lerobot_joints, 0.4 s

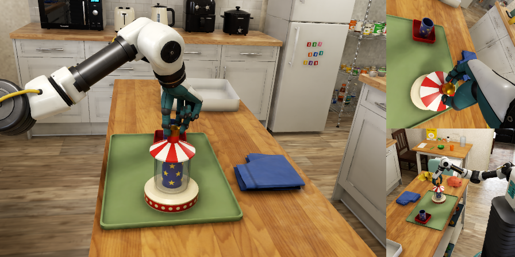R joints 39 42 79 49 -94 -23, 521 -487 202, -15 -5 -99, 94 31 -16, 31, tips 15 24 125, 24 70 126, 6 69 126, -10 40 62, -22 40 56. Torso joints 416. Base. Camera 83 -1068 535, 59 69 -41, 77 -63 6
{"j1.pos": 38.8, "j2.pos": 41.6, "j3.pos": 79.1, "j4.pos": 49.0, "j5.pos": -94.4, "j6.pos": -23.2, "grip.pos": 32, "thumb_x.pos": 15.4, "thumb_y.pos": 24.0, "thumb_z.pos": 124.7, "index_x.pos": 23.9, "index_y.pos": 69.9, "index_z.pos": 125.9, "middle_x.pos": 6.4, "middle_y.pos": 69.3, "middle_z.pos": 125.9, "ring_x.pos": -9.5, "ring_y.pos": 39.9, "ring_z.pos": 62.1, "little_x.pos": -21.8, "little_y.pos": 39.8, "little_z.pos": 55.7, "t1.pos": 416.4, "forward.pos": 0.0, "left.pos": 0.0, "turn_left.pos": 0.0}

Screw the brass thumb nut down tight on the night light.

{"j1.pos": 52.1, "j2.pos": 41.5, "j3.pos": 56.8, "j4.pos": 63.8, "j5.pos": -103.8, "j6.pos": -68.6, "grip.pos": 26, "thumb_x.pos": 15.2, "thumb_y.pos": 28.1, "thumb_z.pos": 124.7, "index_x.pos": 23.9, "index_y.pos": 64.8, "index_z.pos": 125.9, "middle_x.pos": 6.4, "middle_y.pos": 64.8, "middle_z.pos": 125.9, "ring_x.pos": -9.5, "ring_y.pos": 40.2, "ring_z.pos": 65.7, "little_x.pos": -20.9, "little_y.pos": 38.8, "little_z.pos": 59.5, "t1.pos": 416.4, "forward.pos": 0.0, "left.pos": -0.1, "turn_left.pos": 0.0}
